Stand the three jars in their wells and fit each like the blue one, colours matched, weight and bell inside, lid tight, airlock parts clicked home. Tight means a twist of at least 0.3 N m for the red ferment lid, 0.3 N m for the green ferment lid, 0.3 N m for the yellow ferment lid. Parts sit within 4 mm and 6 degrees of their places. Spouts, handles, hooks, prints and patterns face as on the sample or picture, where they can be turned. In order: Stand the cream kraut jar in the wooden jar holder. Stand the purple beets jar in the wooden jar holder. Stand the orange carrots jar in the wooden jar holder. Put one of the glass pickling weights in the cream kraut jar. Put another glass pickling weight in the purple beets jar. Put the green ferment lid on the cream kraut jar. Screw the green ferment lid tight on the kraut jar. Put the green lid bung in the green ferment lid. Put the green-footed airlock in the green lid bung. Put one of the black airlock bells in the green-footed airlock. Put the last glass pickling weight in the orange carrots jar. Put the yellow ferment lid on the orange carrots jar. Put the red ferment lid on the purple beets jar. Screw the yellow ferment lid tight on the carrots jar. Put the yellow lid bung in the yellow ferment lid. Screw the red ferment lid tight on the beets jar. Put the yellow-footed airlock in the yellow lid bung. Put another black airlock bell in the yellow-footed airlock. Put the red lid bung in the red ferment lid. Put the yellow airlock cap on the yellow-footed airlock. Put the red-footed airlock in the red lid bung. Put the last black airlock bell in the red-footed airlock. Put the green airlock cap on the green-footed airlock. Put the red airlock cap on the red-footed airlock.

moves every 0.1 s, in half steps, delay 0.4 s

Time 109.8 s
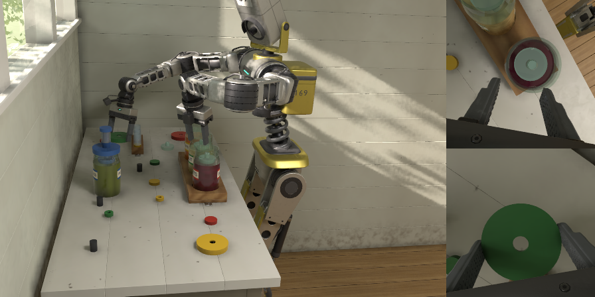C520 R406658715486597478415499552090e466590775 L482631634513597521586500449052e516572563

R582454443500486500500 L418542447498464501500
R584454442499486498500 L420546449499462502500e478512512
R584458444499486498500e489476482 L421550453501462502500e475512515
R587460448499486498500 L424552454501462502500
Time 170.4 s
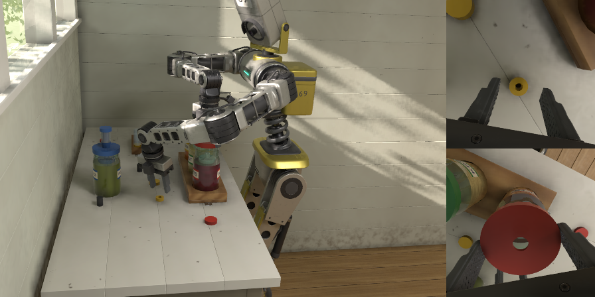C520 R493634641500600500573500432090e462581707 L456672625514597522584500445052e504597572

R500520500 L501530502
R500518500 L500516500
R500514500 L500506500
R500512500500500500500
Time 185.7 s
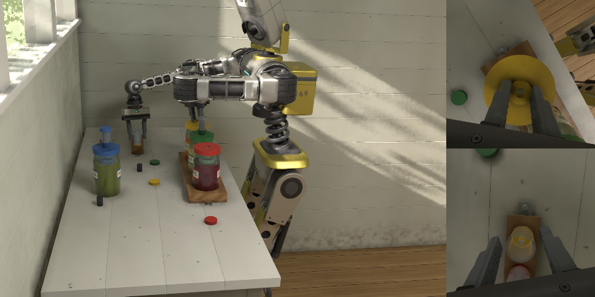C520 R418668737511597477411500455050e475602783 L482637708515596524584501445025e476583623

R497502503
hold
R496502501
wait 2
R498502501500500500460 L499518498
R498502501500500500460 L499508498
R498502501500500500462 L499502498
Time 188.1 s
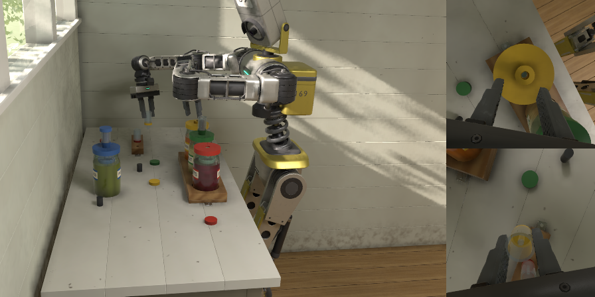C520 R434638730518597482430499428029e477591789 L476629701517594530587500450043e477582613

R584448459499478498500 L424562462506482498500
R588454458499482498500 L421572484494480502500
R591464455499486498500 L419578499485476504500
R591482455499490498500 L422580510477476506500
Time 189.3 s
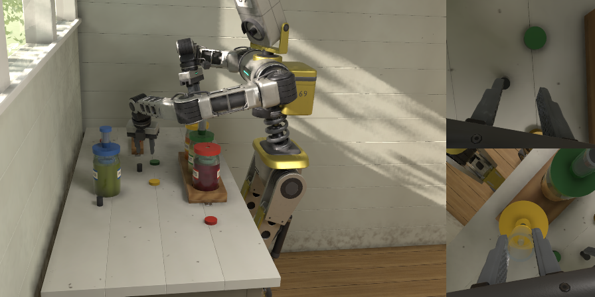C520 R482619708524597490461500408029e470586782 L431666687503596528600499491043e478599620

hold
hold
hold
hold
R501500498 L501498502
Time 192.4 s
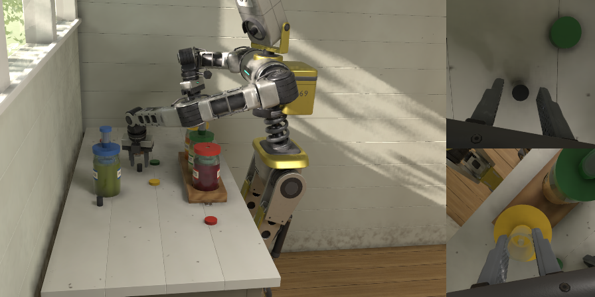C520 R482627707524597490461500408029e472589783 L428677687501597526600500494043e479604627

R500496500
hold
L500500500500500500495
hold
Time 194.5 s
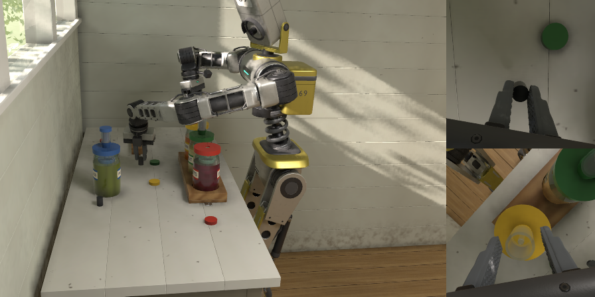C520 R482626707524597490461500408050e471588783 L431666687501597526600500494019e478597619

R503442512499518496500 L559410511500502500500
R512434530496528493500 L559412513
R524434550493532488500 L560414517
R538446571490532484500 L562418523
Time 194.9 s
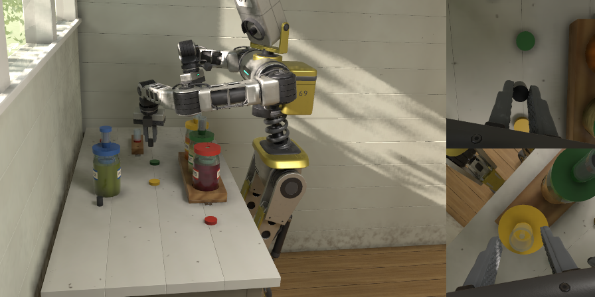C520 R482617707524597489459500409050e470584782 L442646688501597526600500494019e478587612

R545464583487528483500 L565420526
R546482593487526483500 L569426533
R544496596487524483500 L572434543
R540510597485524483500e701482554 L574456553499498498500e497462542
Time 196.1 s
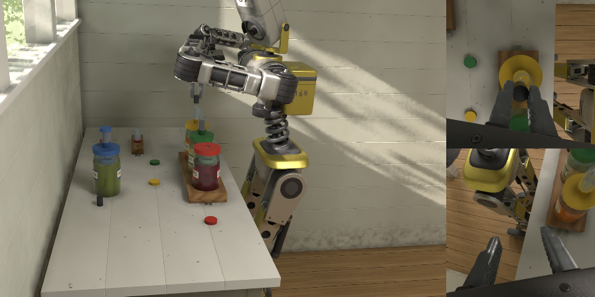C520 R499606755532579447415499448050e550574809 L482612708501597526600500494019e477566622

R429544536500538500500
R421540523500538500500
R417538514500538500500e461510510
R411538507502538499500e459516511
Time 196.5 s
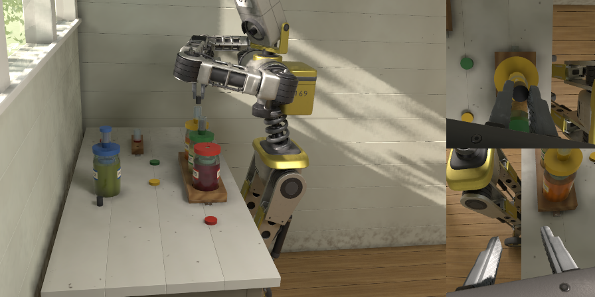C520 R491616769519573435404500472050e552573809 L482612708501596526600500494019e477566622

R405536503504538501500
R402532499506538500500
R403532493506538500500
R402532489506538500500
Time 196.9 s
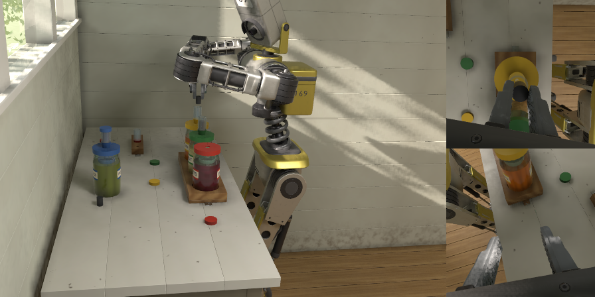C520 R474625774501573432400500499050e544575811 L482612708501596526600500494019e477566622

R399530488506540498500
R398530484506540498500
R398530482508538498500
R399530479507538496500
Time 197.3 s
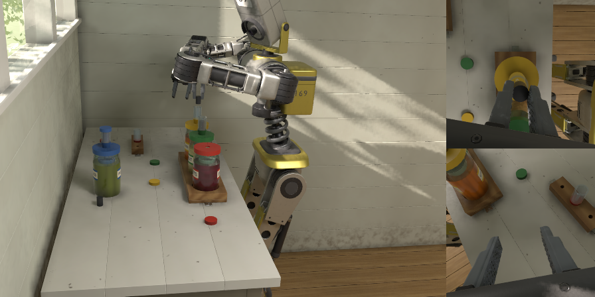C520 R454632773483576437404500527050e532576812 L482612708501596526600500494019e477566622

R399530479507538496500
R401530479507538496500
R401530479507538496500
R403534478505538495500
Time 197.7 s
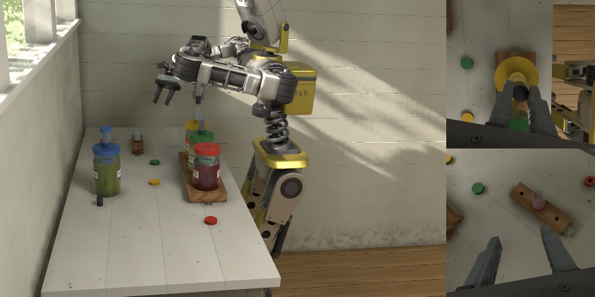C520 R432639770468579448415500553050e517579811 L482612708501596526600500494019e477566622

R405536478505538495500
R409540479505538495500e415518452
R410540481505538495500
R413542484505538495500
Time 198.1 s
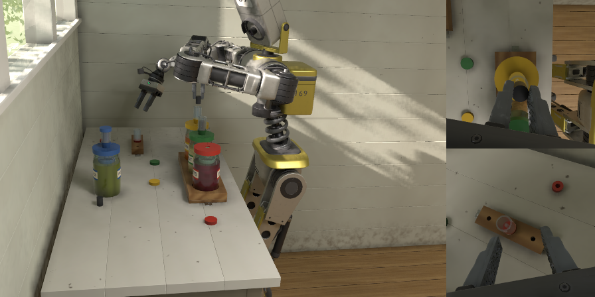C520 R411645766458582462432500574050e499585806 L482612708501596526600500494019e477566622

R420550486503538495500
R428558492501538498500
R435562497502538499500
R453558502502532499500
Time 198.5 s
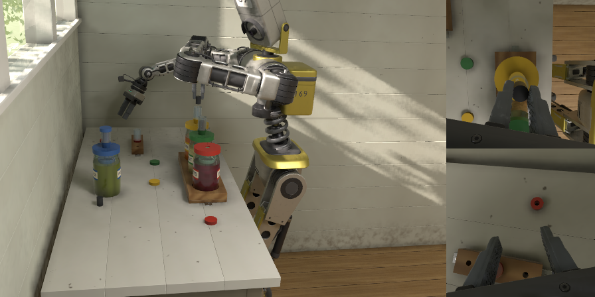C520 R392654762454585476455501589050e482589794 L482612708501596526600500494019e477566622

R470546504500522500500
R485526504500512500500
hold
hold
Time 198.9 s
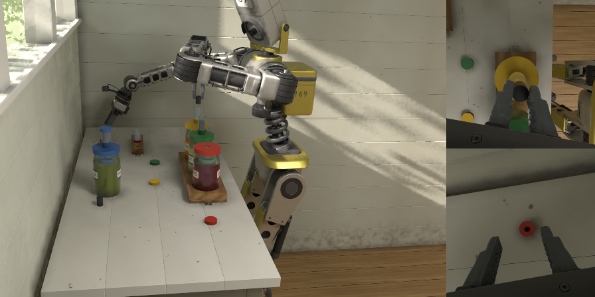C520 R377666760451587490481500598050e470596779 L482612708501596526600500494019e477566622

hold
R500516500 L498512501
R502532499 L498522501
R502540499 L498528501
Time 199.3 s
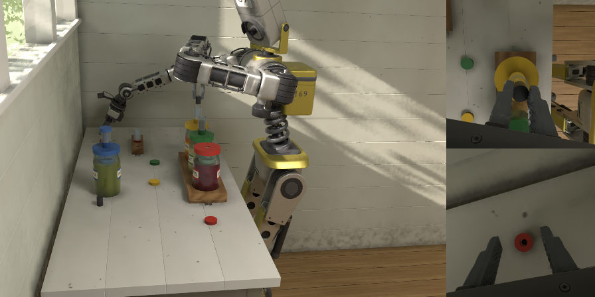C520 R374671761451587494488500599050e468598776 L482612708501596526600500494019e477566622

R502534499 L498528501
R500522500 L500524500
R500512500 L500520500
hold
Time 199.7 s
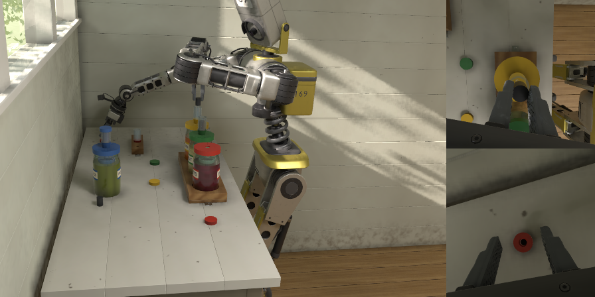C520 R375675761451587494488500599050e468601773 L481615708501596526600500494019e477568622

L500504500
hold
R500500500500500500460 L500500500500500500512
R500500500500500500460
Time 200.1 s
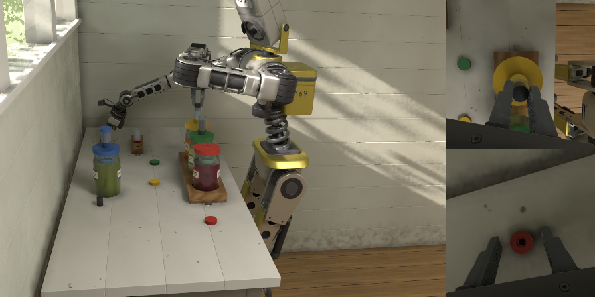C520 R375680761451587494488500599050e468603772 L481620708501597526600500494019e476570622

R500500500500500500467
hold
hold
hold
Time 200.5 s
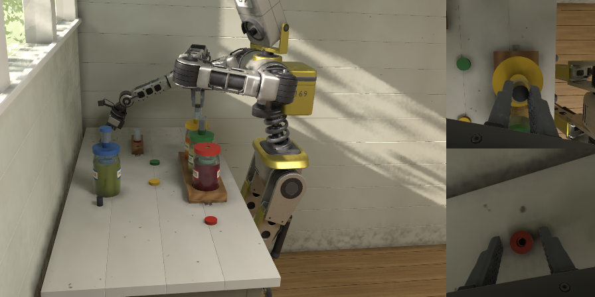C520 R375680761451587494488500599027e468603772 L481620708501596526600500494031e476570622

hold
hold
hold
hold
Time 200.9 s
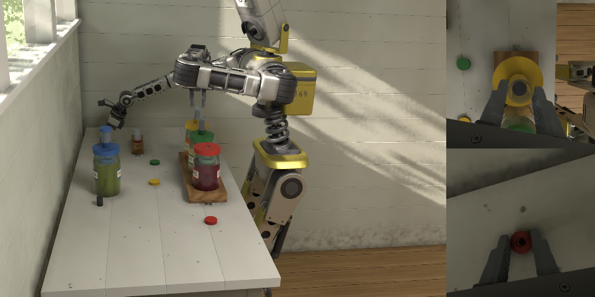C520 R375680761451587494488500599026e468603772 L481620708501596526600500494031e476570622

hold
hold
R500488500 L500490500
R501472498500498500500 L497480495
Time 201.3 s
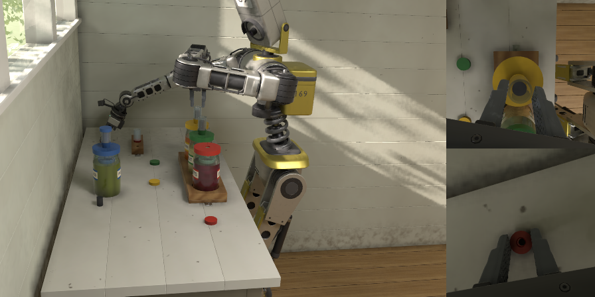C520 R375680761451587494488500599026e468603772 L481620708501596526600500494031e476570622

R506456490500488500500 L483480476
R517446477500478500500 L465488454
R532434456500472500500 L448490431
R547432438500468500500 L440488415
R557438427500470500500 L434488408
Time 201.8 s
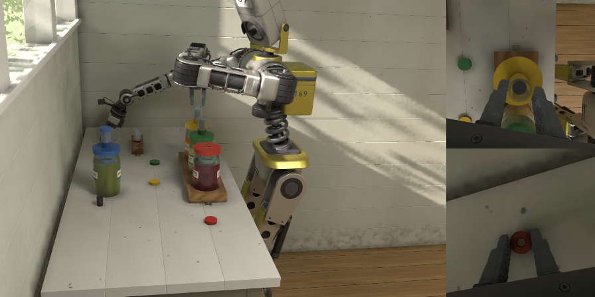C520 R375676761451587493486500599026e468600775 L481618707502596526600500494031e477569620

R562446421499472498500 L432490408
R563452419499474498500 L432492408
R565454416499474498500e510474516 L432492408
R568458415500476500500 L430494409
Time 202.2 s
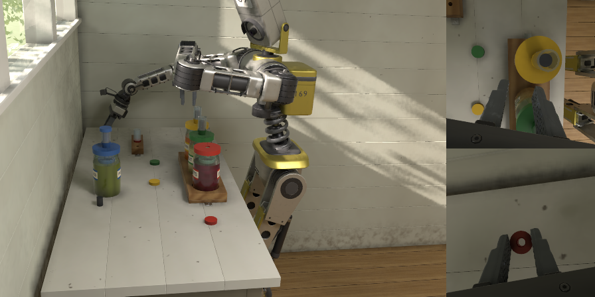C520 R382662751452586483466500594026e474593785 L470615692501596527600500494031e480571604

R568460415498476501500 L430494409
R569466417499478498500 L429496411
R569464417499478498500 L429496411
R571466417500478500500 L429498413
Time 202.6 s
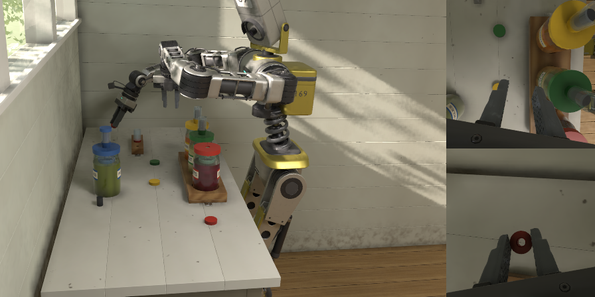C520 R396651733457587475449500586026e477587789 L455613672502596527600500494031e485573592

R571466417500478500500 L432498417
R573468418499478498500e483488484 L445500432
R573470418499478498500e480486480 L460502451498500501500
R574470420500476500500e477484475 L479502475
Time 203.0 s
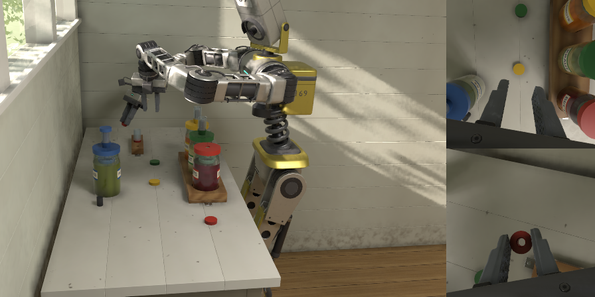C520 R411644716462587468436500576026e476585789 L440612653502596527600500494031e488574587

R574470420500476500500
R576472422499476498500
R578472421499476498500
R581474423500476500500
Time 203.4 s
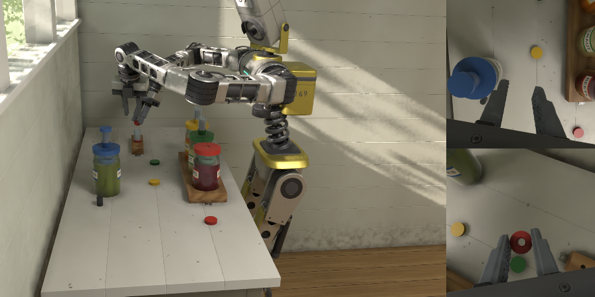C520 R427637698467587462424500565026e472583785 L429612640502596526600500494031e488574587

R581476423498474501500
R581478424498474501500
R584480426499472498500e471484429
R588484427500470500500e472482427 Le503494497
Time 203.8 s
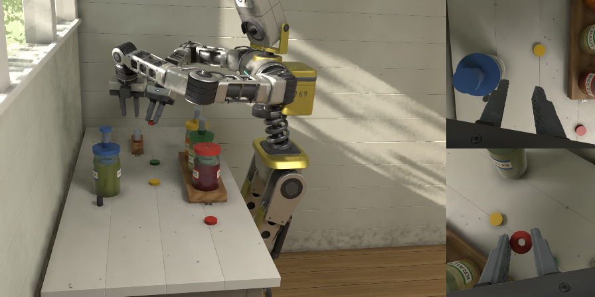C520 R444631682475587457414500551026e465581775 L429613639502597526600500494031e488574587

R588488427500468500500
R591496428499466498500
R589506431499464498500
R587514431498462501500
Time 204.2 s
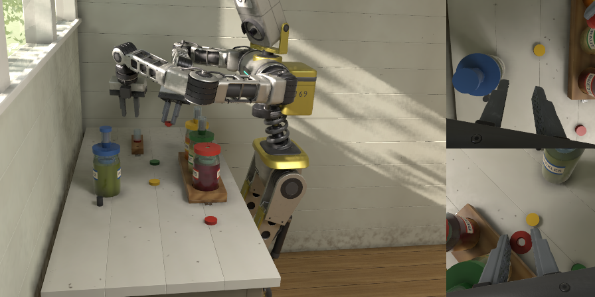C520 R461626666484587453405500532026e459578761 L429613639502597526600500494031e488574587

R581522433498464501500
R564524446500472500500
R544520461500482500500
R522510480500490500500
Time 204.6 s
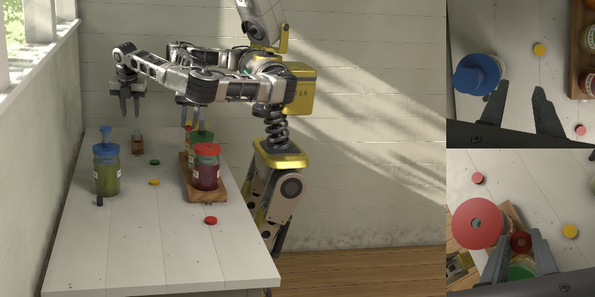C520 R481626650497587450400500507026e455579742 L429613639502597526600500494031e488573587

hold
R502500499
hold
R500502500
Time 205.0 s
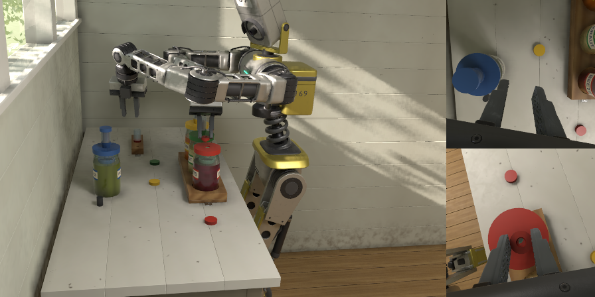C520 R493631640505587451401500489026e456582730 L429613639502597526600500494031e488573587

R501512502
R501526502e500506500
R501532502
R500530500
R500532500
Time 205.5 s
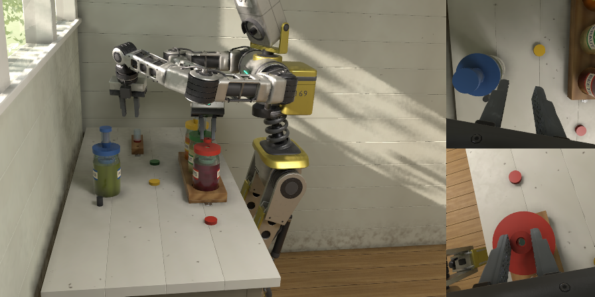C520 R493631640506587451401500488026e456582730 L429613639502597526600500494031e488573587

R500536500
R500532500
hold
hold
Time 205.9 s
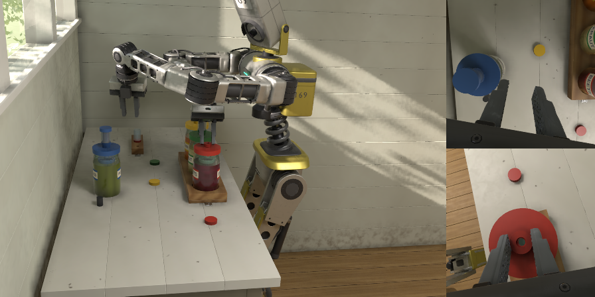C520 R494635640506586449401499488026e456584731 L429612640501597526600500494031e488574588

R500520500 L497500497
R500508500
R500502500
R500496500
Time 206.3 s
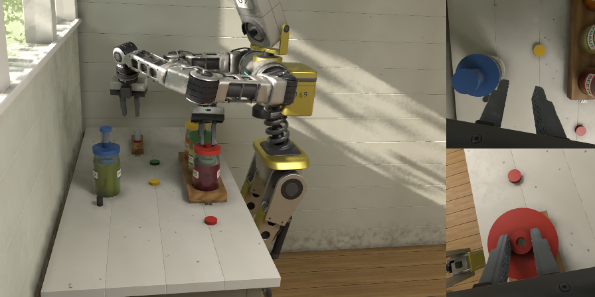C520 R494636640506585448401499488026e456585731 L429613640502597526600500494031e488574588

hold
hold
R500496500499500498519 L509522510500500500533
L520548520
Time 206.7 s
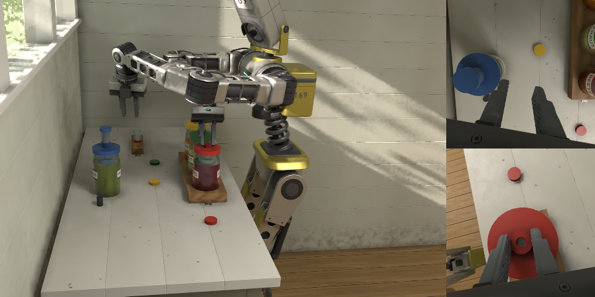C520 R494636640506587450401500488026e456584730 L429613639502597526600500494031e488574588

L529570530498500501500
R500498500 L535580536
R500484500 L538586542
R500470500 L539586544
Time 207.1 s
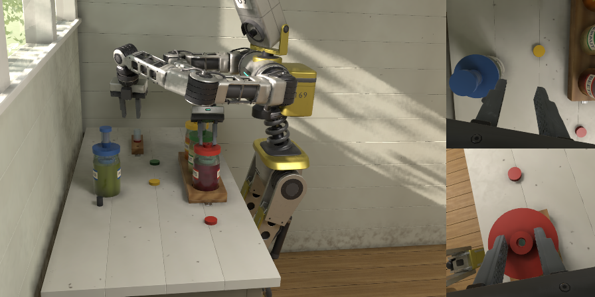C520 R494635640506586450401500488045e456584731 L431617641502597526600500494064e488576587

R500476500 L536590542
L531592539
L526596535502500499500
L520596530
